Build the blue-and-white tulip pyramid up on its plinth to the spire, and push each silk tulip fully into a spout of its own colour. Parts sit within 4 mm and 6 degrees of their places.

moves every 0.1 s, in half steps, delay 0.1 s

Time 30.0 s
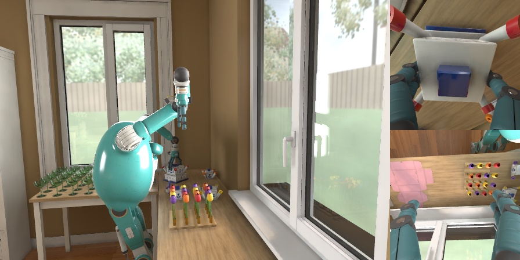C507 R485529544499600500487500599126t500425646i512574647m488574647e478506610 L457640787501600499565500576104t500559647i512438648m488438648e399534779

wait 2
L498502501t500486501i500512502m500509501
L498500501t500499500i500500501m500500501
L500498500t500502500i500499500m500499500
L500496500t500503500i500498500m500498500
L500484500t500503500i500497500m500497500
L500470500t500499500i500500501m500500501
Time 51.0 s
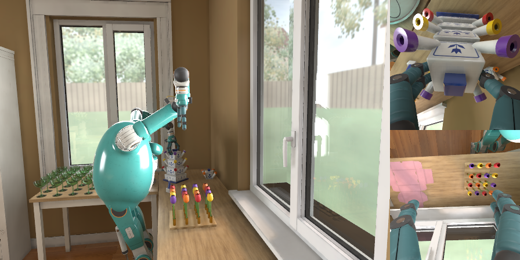C507 R485529544499600500487500599126t500425646i512574647m488574647e478506610 L456607787519597482565501576072t500545646i512456647m488456646e381520773

Lt500501500i500500501m500500501
L501500502t500502500i500499500m500499500
L501496502t500502500i500497500m500497500
L498486501t500503500i500497500m500497500
L497474502t500501500i500499500m500499500
L494460505t500504500i500496500m500496500
L494450509500496500500
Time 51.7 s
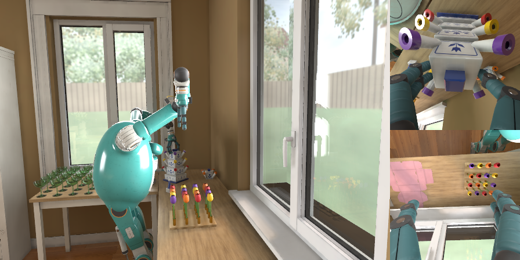C507 R485529544499600500487500599126t500425646i512574647m488574647e479506610 L456604787519597482565501576079t500549645i512452647m488452647e380520772

L510444520501480502500
L527442530501462504500
L540448540501450504500
L547458547502444503500
L550476550504442502500
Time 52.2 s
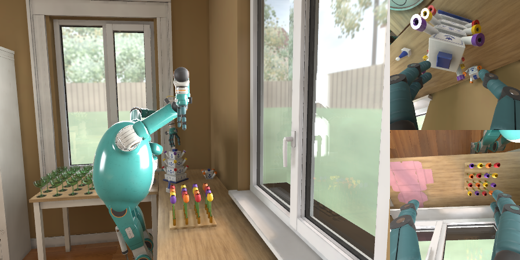C507 R485529544499600500487500599126t500425646i512574647m488574647e478506610 L461589794521597488544502590085t500552645i512449647m488449647e381519772

L554498552503444500500
L555522554502444499500
L556538555502444499500
L553552551502448496500
L546556545502456496500
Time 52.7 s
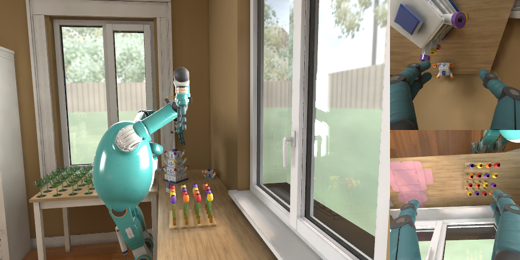C507 R485529544499600500487500599126t500425646i512574647m488574647e478506610 L475591809523597501492500600085t500552645i512449647m488449647e395526777

L535546536502468496500
L525530526502478496500
L512514513
L505504504
hold
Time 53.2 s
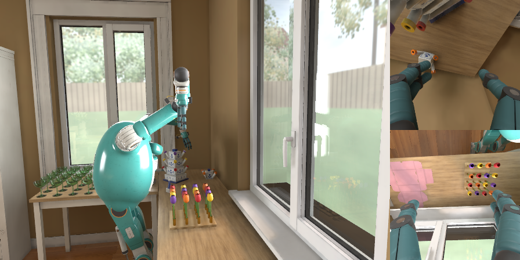C507 R485529544500600500487500599126t500425646i512574647m488574647e478506610 L484601818524597509465500594085t500552645i512449647m488449647e405533778

L500500500500500500500
B500500499
B500500489
B500500472
B500500455
B500500445
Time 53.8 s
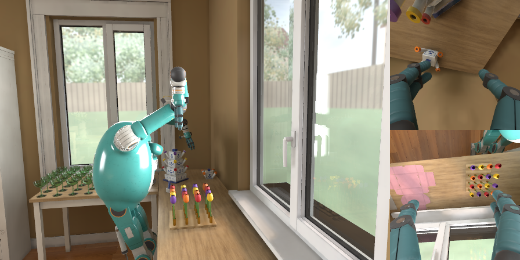C507 R479529540499600500493500600126t500425646i512574647m488574647e477506607 L494601813525597507471500596085t500552645i512449647m488449647e410533778

B500500443
B500500449
B500500462
B500500481
hold
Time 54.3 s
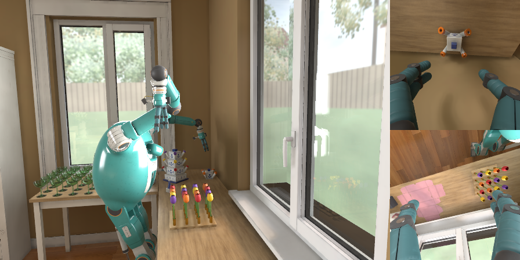C507 R460529527500600500511500599126t500425646i512574647m488574647e470506593 L524601793526597503488500599085t500552645i512449647m488449647e436533773

hold
hold
hold
hold
L497524500
L496550502
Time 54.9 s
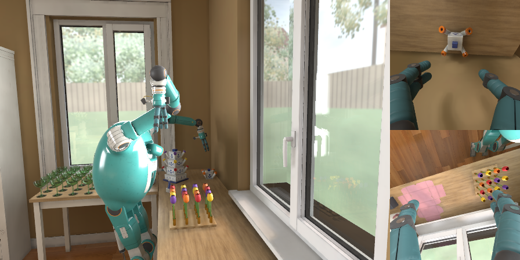C507 R460529527499600500511500599126t500425646i512574647m488574647e469506592 L524601793526597503488500599085t500552645i512449647m488449647e437533773

L496576502
L496592502
L497596500
L500590500500498500500
L502572501
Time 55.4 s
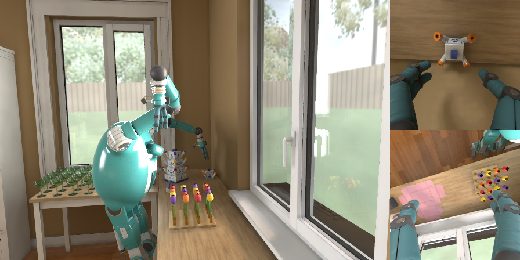C507 R460529527499600500511500599126t500425646i512574647m488574647e469506592 L523622793526597503488500599085t500552645i512449647m488449647e440540773

L504548501
L504524501
hold
hold
hold
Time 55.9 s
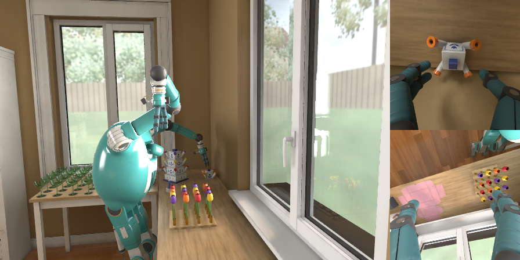C507 R460529527499600500511500599126t500425646i512574647m488574647e469506592 L523633794525597503487500599085t500552645i512449647m488449647e443546773

L507518498
L513538497
L515554497500502500500
L518558497
L517556498
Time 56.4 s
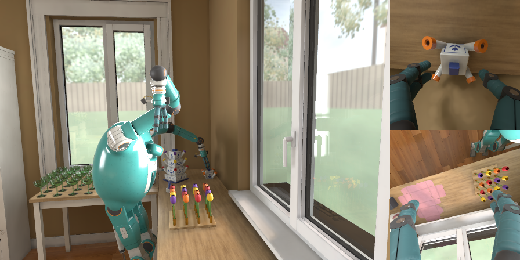C507 R460529527499600500511500599126t500425646i512574647m488574647e469506592 L526642793525597503488500599085t500552645i512449647m488449647e447551771

L514550502t500495500i500503500m500504500
L512542502i500504500m500505500
L508532499
L504516501t500499500i500501500m500501500
Lt500491500i500507500m500507500
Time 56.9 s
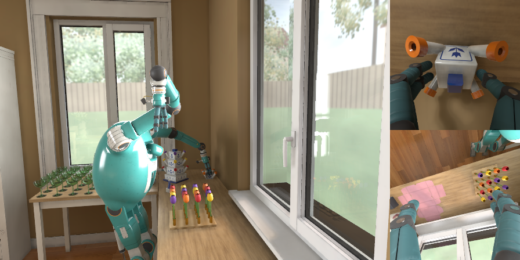C507 R460529527499600500511500599126t500425646i512574647m488574647e469506592 L529654793526597503488500599077t500547645i512453647m488453647e453562767

L500500500t500501500i500502500m500502500
Lt500490499i500510499m500511499
Lt500497500i500503500m500503500
Lt500496500i500505500m500505500
Lt500496500i500505500m500505500
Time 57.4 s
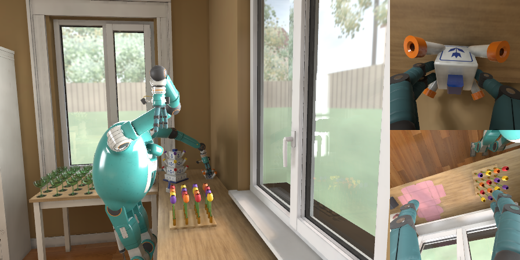C507 R460529527499600500511500599126t500425646i512574647m488574647e469506592 L529654793526597503488500599063t500540645i512460647m488461646e453562767

Lt500495500m500505500
Lt500499500i500505500m500505500
Lt500499500i500501500m500501500
Lt500489498i500508499m500508499
L499500502t500478495i500515497m500515497
L499496502t500471493i500521496m500521496
L500476500t500473493
L500448500t500472492i500522495m500522495
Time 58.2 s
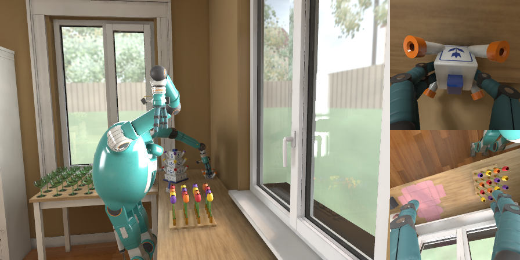C507 R460529527499600500511500599126t500425646i512574647m488574647e469506592 L529654793525597503488500599056t500537645i512464646m488464646e453562767

L500424500t500473493m500523495
L500408500
L500392500
L500378500
L498372499
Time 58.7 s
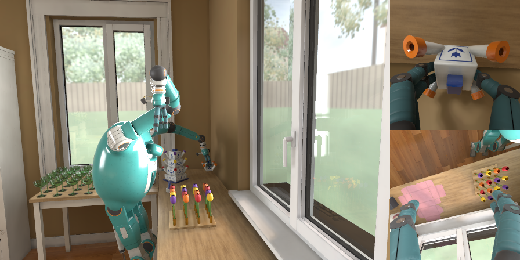C507 R460529527499600500511500599126t500425646i512574647m488574647e469506592 L529633793526597503488500599056t500537645i512464646m488464646e448549771

L498370499
L500372500
L500374500
L498382499
L498394499
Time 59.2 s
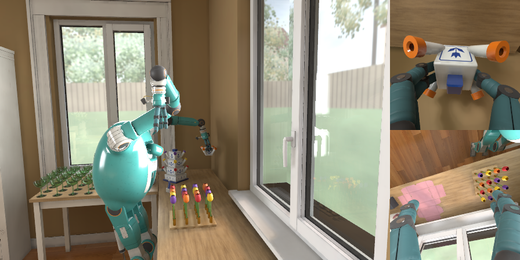C507 R460529527499600500511500599126t500425646i512574647m488574647e469506592 L529598793526597503488500599056t500537645i512464646m488464646e442535772

L500418500
L500444500
L500472500
hold
hold
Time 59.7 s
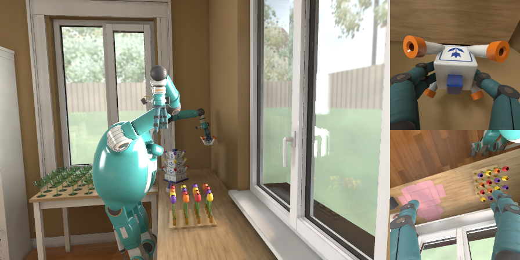C507 R460529527499600500511500599126t500425646i512574647m488574647e469506592 L529578793526597503488500599056t500537645i512464646m488464646e443531771

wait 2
B498500504
B492499515
B484497529
B475496544
B468495556
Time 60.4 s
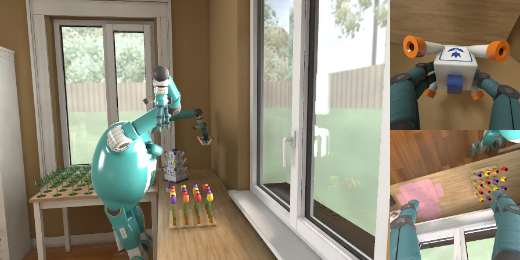C507 R463529530499600500506500600126t500425646i512574647m488574647e468506595 L520579799525597504484500599056t500537645i512464646m488464646e434531772

B464494564
B462493569
B461492570
B463492567
B467494560
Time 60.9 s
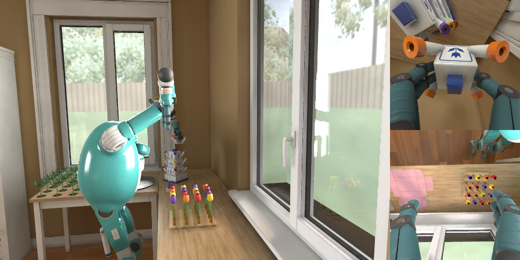C507 R467529546499600499482500598126t500425646i512574647m488574647e457506611 L457579820524597510460500592056t500537645i512464646m488464646e381531774

B472495551
B479496539
B487498524
hold
hold
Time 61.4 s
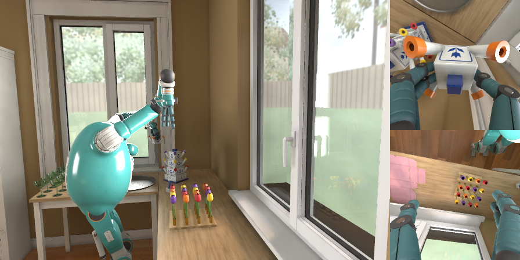C507 R468529556500600499465500594126t500425646i512574647m488574647e447506619 L410578825522597514445500584056t500537645i512464646m488464646e344531767

hold
hold
hold
hold
L500498500
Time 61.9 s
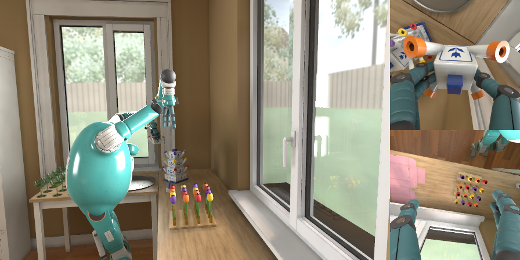C507 R468529557500600499465500594126t500425646i512574647m488574647e447506619 L411578826522597514445500584056t500537645i512464646m488464646e344531767

hold
hold
hold
L510496489501512502500
L525494478499526503500
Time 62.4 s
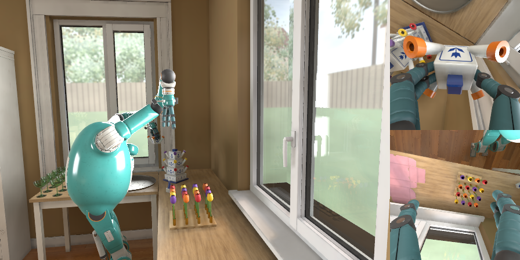C507 R468529557500600499465500594126t500425646i512574647m488574647e447506619 L411578826522597514445500584056t500537645i512464646m488464646e344531767

L545492463498542505500
L561490449498552505500
L573490437500556504500
L579488432499560503500
L582490429498562501500
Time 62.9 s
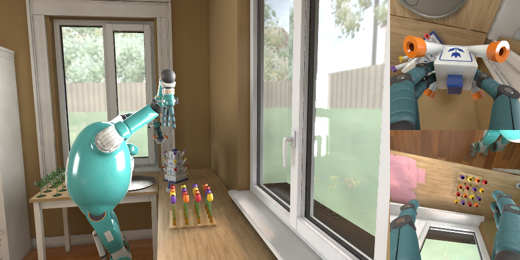C507 R468529557500600499465500594126t500425646i512574647m488574647e447506619 L424577814521598505482499598056t500537645i512464646m488464646e353533767

L582492429498560501500
L581496431497560499500
L579502432498560496500
L569510439498556495500
L559516450498550495500
